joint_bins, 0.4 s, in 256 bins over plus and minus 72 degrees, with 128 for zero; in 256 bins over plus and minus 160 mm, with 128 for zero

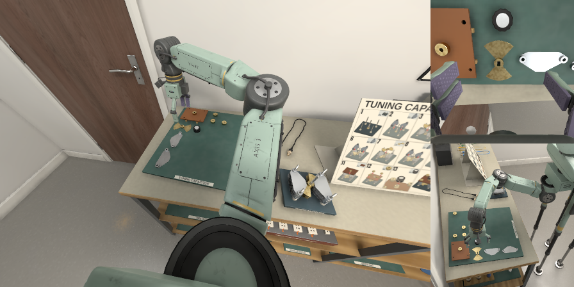R joints 16 109 -88 78 -71 96 -22, 750 245 107, -1 0 -100, -100 8 1, 108. Torso joints 587. Base. Camera 234 12 495, 67 10 -74, 15 -99 0

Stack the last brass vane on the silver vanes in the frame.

124 126 125 125 126 126 128 228 128 128 128 128
